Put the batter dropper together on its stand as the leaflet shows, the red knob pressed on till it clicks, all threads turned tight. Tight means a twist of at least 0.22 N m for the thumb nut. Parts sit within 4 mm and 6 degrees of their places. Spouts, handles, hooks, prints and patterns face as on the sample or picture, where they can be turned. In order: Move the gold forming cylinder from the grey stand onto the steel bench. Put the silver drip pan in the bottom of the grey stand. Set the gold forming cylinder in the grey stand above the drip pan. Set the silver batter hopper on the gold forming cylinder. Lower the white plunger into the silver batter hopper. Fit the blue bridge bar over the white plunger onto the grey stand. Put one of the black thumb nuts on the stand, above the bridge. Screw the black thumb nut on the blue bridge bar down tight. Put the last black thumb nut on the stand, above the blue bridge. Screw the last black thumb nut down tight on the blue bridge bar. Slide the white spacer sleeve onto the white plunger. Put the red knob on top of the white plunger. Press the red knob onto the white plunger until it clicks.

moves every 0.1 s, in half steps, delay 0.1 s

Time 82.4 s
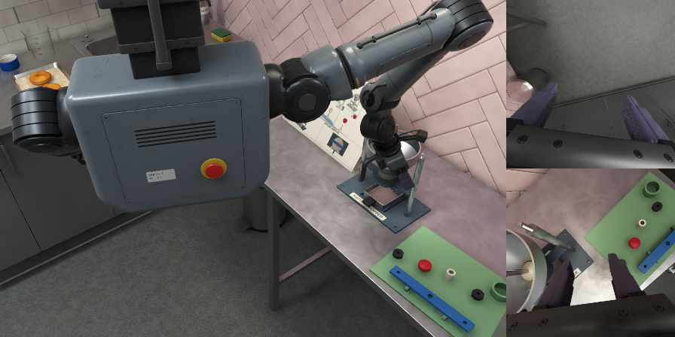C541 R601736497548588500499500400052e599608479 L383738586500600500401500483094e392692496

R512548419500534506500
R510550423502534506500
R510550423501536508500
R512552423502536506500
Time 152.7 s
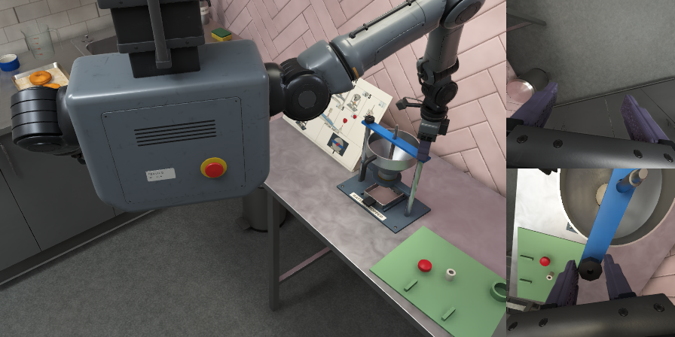C541 R615728522500600500527500596039e592595483 L383738586500600500401500483094e392691496

R500500500500488500500
R500500500
R500500498500500500461
R500500500
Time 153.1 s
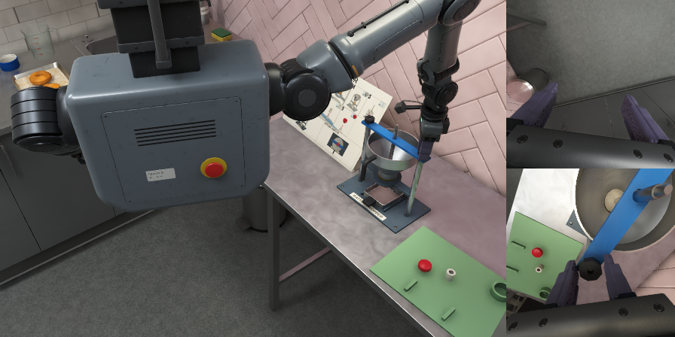C541 R615728521500600500521500598039e592595484 L383738586500600500401500483094e392691496

hold
hold
hold
hold
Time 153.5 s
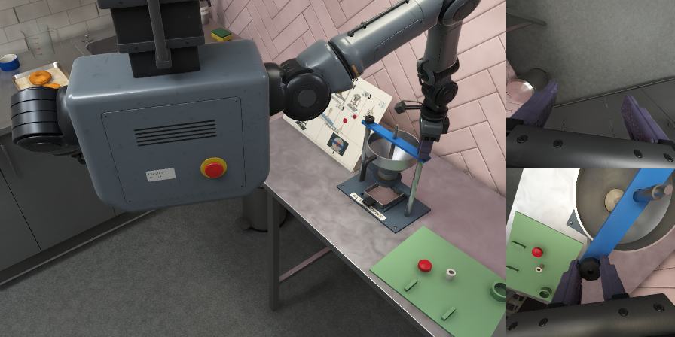C541 R615728521500600500521500598029e592595484 L383738586500600500401500483094e392691496

R500500500500518500500
R500500500500560500500
R500500500500594500500
R500500500500606500500
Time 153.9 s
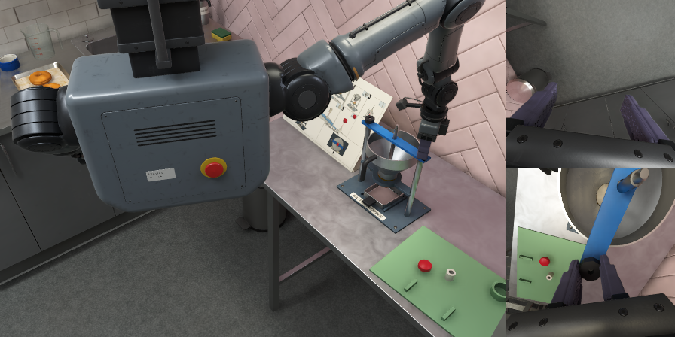C541 R615728521500600500558500582029e594596481 L383738586500600500401500483094e392691496

R500500500500606500500
R500500500500606500500
R500500500500608500500
R500500500500608500500
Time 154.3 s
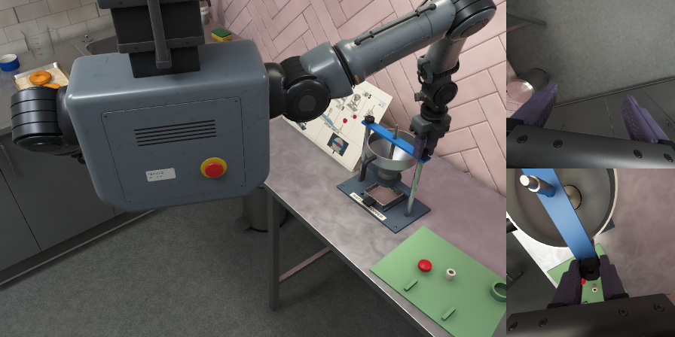C541 R615728522500600500599500514029e597600475 L383738586500600500401500483094e392691496

R500500500500606500500
R500500500500606500500
R500500500502608500500
R500500500502608500500
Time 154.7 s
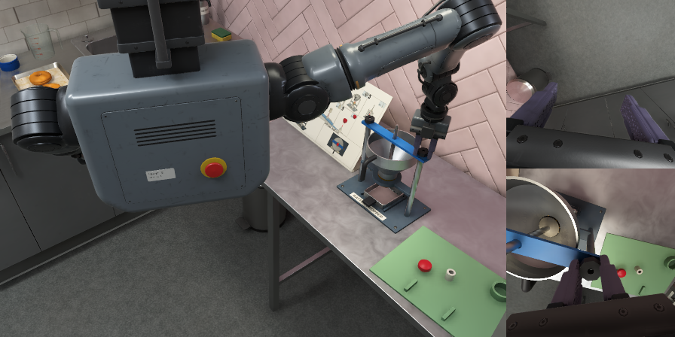C541 R615728522500600500578500438029e599604471 L383738586500600500401500483094e392691496

R500500500500608500500
R500500500500608500500
R500500500502608500500
R500500500500608500500
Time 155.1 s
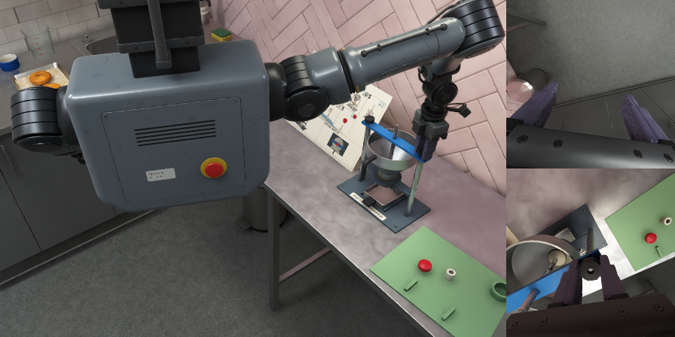C541 R615728521500600500509500400029e600607468 L383738586500600500401500483094e392691496

R500500500500608500500
R500500500500606500500
R500500500500606500500
R500500500500608500500
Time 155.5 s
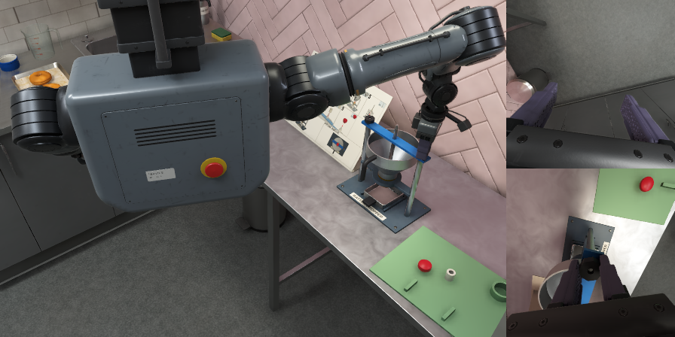C541 R615728521500600500434500425029e601610466 L383738586500600500401500483094e392691496

R500500500500608500500
R500500500500608500500
R500500500500608500500
R502500500500608500500
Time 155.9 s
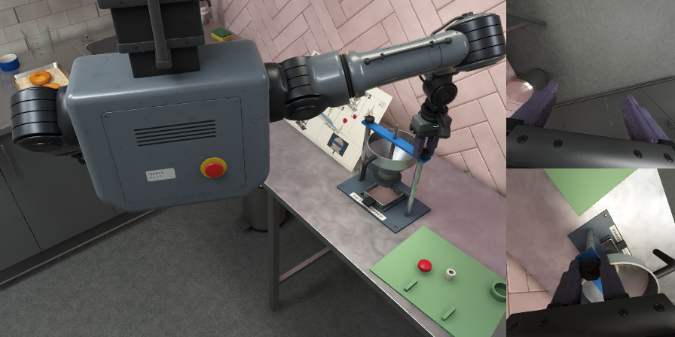C541 R615728521500600500400500497029e602612464 L383738586500600500401500483094e392691496

R502500500500608500500
R502500500500608500500
R502500500500608500500
R502500500500608500500
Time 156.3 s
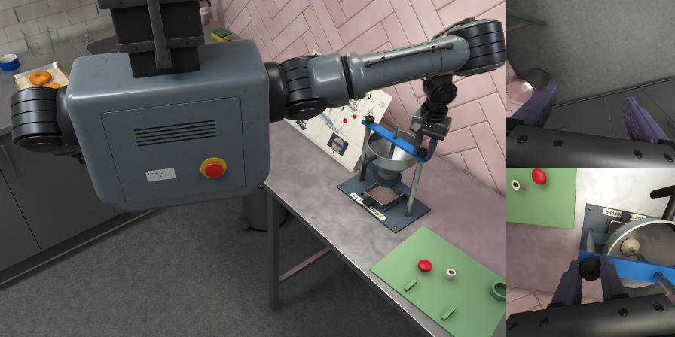C541 R615728521500600500430500571029e603614463 L383738586500600500401500483094e392691496

R502500500500590500500
R502500500500548500500
R502500500500514500500
hold
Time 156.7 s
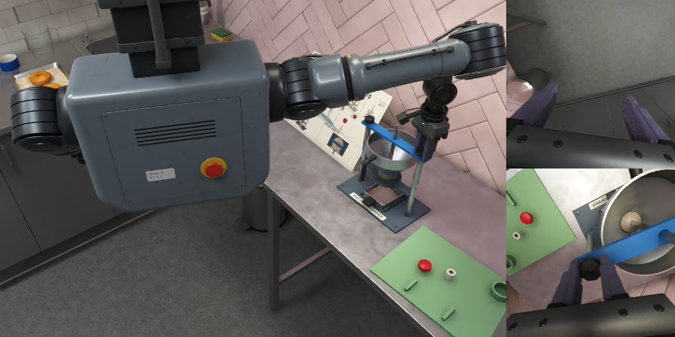C541 R615728522500600500465500594029e603615462 L383738586500600500401500483094e392691496

R502500500500500500500
hold
R502500500500500500510
hold
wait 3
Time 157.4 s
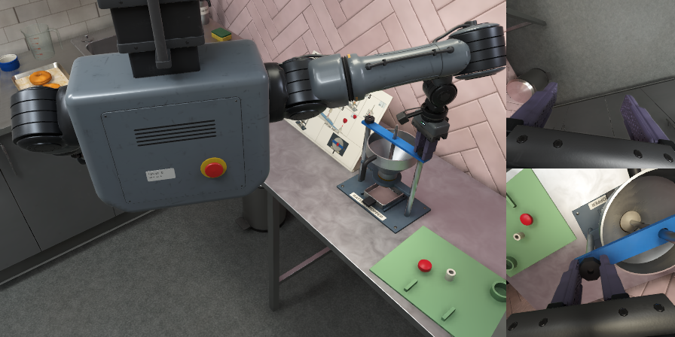C541 R615728522500600500465500594033e603615462 L383738586500600500401500483094e392691496

hold
R498500500500482500500
R500500500500442500500e500502498
R500500500500410500500
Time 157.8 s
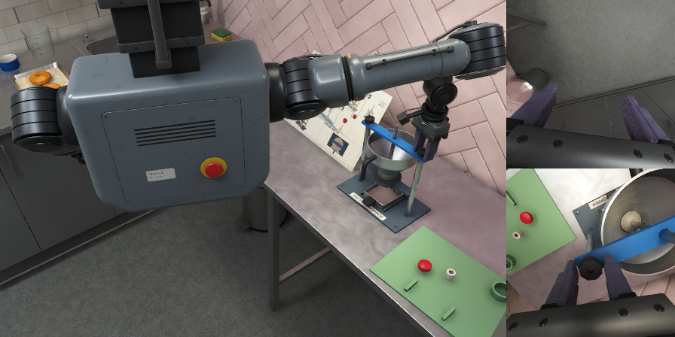C541 R615728522500600500455500589039e603615462 L383738586500600500401500483094e392691496

R500500500500398500500
R500500500500396500500
R500500500500398500500
R500500500500396500500
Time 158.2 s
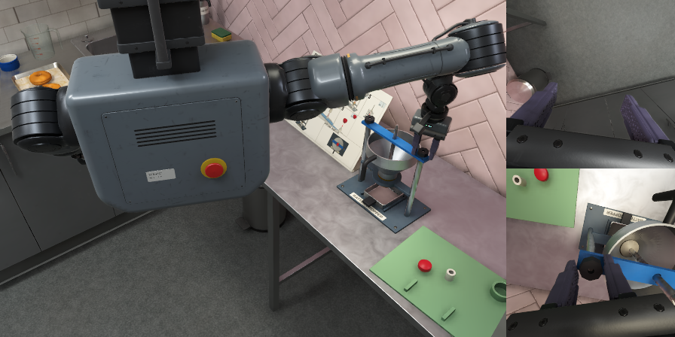C541 R615728522500600500406500533039e602613463 L383738586500600500401500483094e392691496

R500500500500396500500
R498500500500396500500
R500500500500398500500
R500500500500396500500
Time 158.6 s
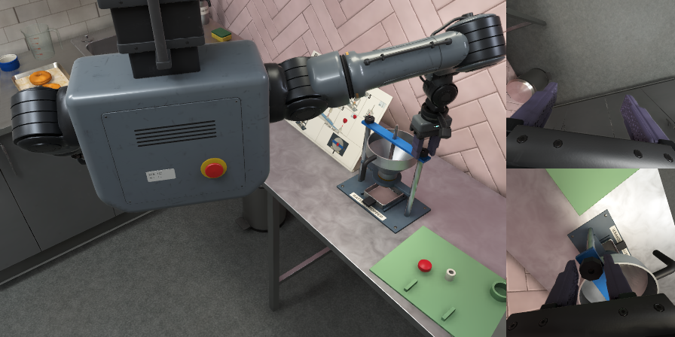C541 R615728521500600500410499457039e602611465 L383738586500600500401500483094e392691496

R500500500500396498500
R500500500500396500500
R500500500500396500500
R500500500500398500500
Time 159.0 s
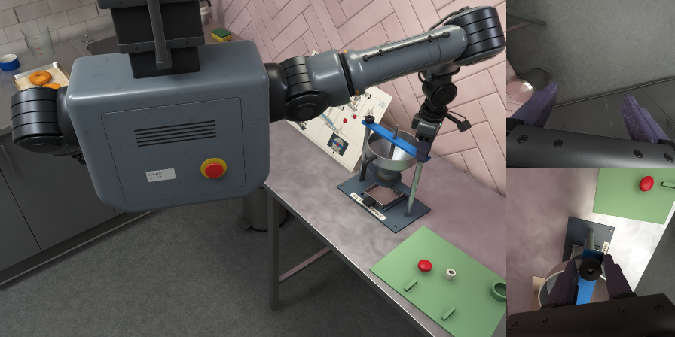C541 R615728522500600500467500406039e601608467 L383738586500600500401500483094e392691496

R500500500500398500500
R502500500500396500500e498492504
R500500500502396500500
R500500500502396500500
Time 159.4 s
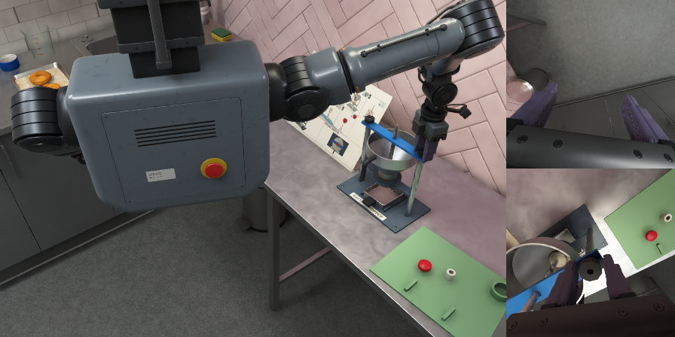C541 R615728521500600500543500410039e600606469 L383738586500600500401500483094e392691496

R500498500500396500500
R500500500500396500500
R500500502500398500500
R500500500500398500500
